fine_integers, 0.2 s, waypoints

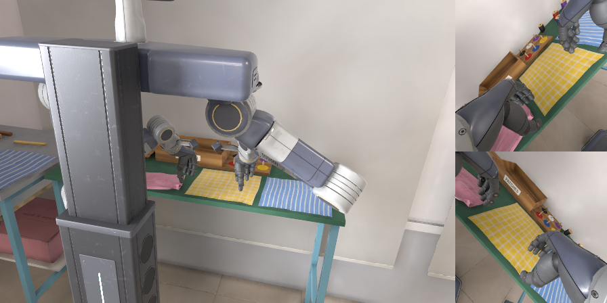R 363 -200 77, 0 1 -100, 97 26 0, 46, tips 15 16 125, 21 77 125, 4 77 125, -13 77 122, -28 79 109. L 357 -9 78, 0 0 -100, -97 26 0, 45, tips 15 -17 125, 21 -77 125, 4 -76 125, -12 -77 122, -27 -79 109. Base. Camera -635 -354 631, 90 18 -40, 21 -98 4
36335,-19953,7712,-19142,-24872,-64,4562,1487,1630,12457,2117,7680,12525,396,7704,12492,-1264,7725,12176,-2752,7892,10894,35742,-880,7769,-19103,24913,56,4474,1530,-1677,12450,2124,-7655,12524,395,-7648,12499,-1246,-7742,12180,-2744,-7893,10931,0,0,0

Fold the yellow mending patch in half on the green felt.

36325,-19778,7765,-19150,-24896,-25,4570,1499,1639,12459,2122,7722,12511,392,7715,12491,-1250,7672,12154,-2786,7973,10937,35735,-709,7772,-19125,24926,15,4479,1493,-1611,12367,2134,-7712,12493,397,-7567,12505,-1237,-7773,12184,-2735,-7899,10928,-120,-2823,16
